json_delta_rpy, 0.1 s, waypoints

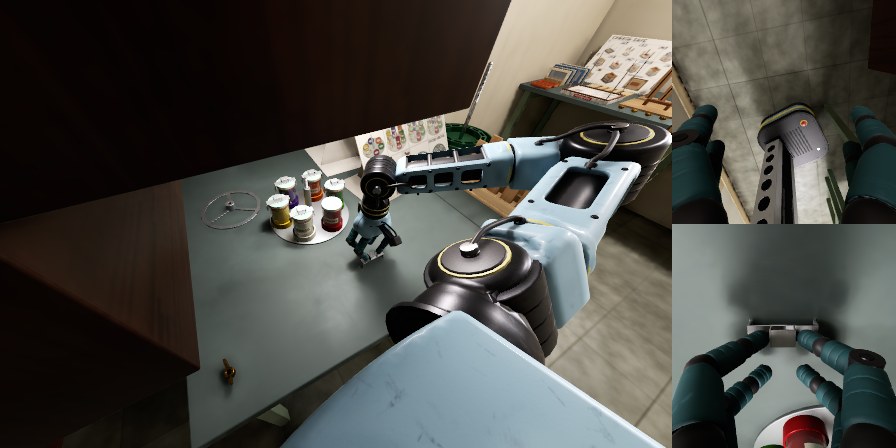R 298 -390 36, 0 0 -100, 31 95 0, 23, tips 18 -20 130, 19 19 130, -19 20 130, -19 -20 130. L 202 498 132, 0 0 -100, 87 -50 0, 112, tips 19 66 131, 19 -66 131, -19 -66 131, -19 66 131. Base. Head -47 46. Camera 106 -59 516, 47 -51 -72, -73 -68 0

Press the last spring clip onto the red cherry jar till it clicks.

{"right": {"position": {"x": 0.0, "y": -0.7, "z": -0.6}, "rotation": {"roll": 0.0, "pitch": -0.2, "yaw": 0.0}, "grip": 0.18, "thumb": {"thumb_x": 0.0, "thumb_y": 3.0, "thumb_z": 1.0}, "index": {"index_x": 0.0, "index_y": -3.0, "index_z": 1.0}, "middle": {"middle_x": 0.0, "middle_y": -3.0, "middle_z": 1.0}, "ring": {"ring_x": 0.0, "ring_y": 3.0, "ring_z": 1.0}}, "left": {"position": {"x": 0.3, "y": 0.2, "z": -0.2}, "rotation": {"roll": 0.0, "pitch": -0.1, "yaw": -0.6}}, "base": {"forward": 0.0, "left": 0.1, "turn_left": 0.0}, "head": {"pan": 0.1, "tilt": 0.0}}
